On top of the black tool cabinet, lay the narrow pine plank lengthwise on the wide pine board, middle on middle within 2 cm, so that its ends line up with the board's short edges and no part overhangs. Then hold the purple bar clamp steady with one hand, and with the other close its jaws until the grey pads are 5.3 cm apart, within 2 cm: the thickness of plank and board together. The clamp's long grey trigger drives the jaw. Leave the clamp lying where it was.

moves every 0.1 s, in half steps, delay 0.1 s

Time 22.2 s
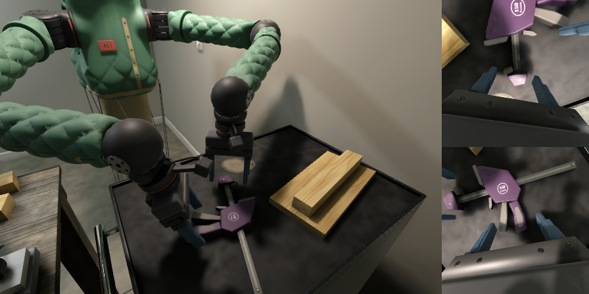C533 R491596322540591505514499401085e349543366 L507597356498599486401500512076e543525486

R457414498e485474494 L504416542
R456426496e482478496 L504426544
R462440497e488482497 L503438540
R476460498 L502460525
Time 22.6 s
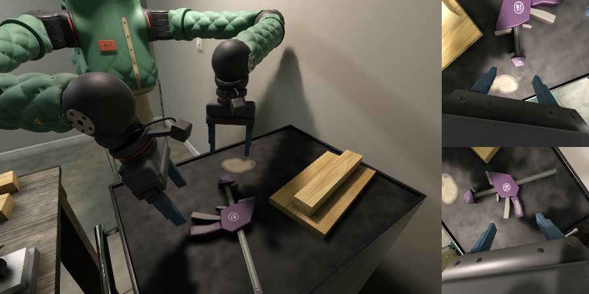C533 R483579321540591505514499401085e341535363 L508580364498599486401500512076e547516494

R486480499 L503480513
hold
L498500501
R500496502
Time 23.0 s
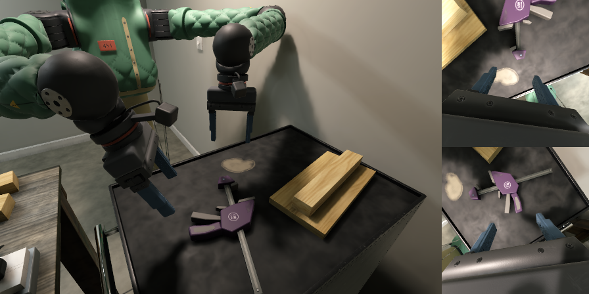C533 R480574321540591505514499401085e339533363 L509575367498599486401500512076e549514496

hold
hold
R497494503 L497496503
hold
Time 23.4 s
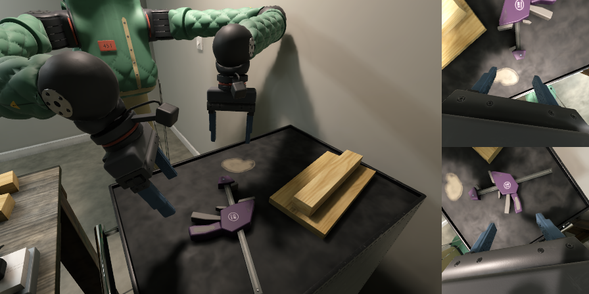C533 R480574321540591505514500401085e339533363 L508575367498599486401500512076e549514496

L498496501
hold
hold
R499496504
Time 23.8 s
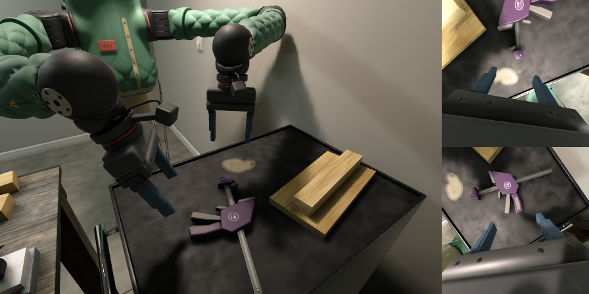C533 R480574321540591505514500401085e339533363 L508575367498599486401500512076e549514496

hold
hold
hold
hold
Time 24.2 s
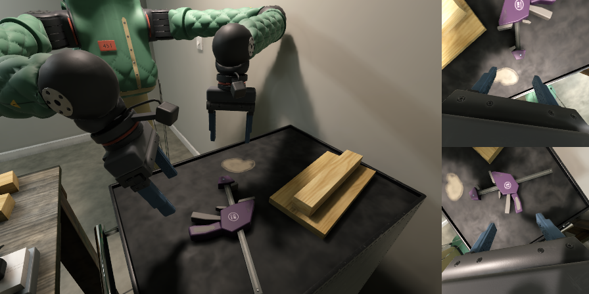C533 R480574321540591505514499401085e339533363 L508575367498599486401500512076e549514496

done
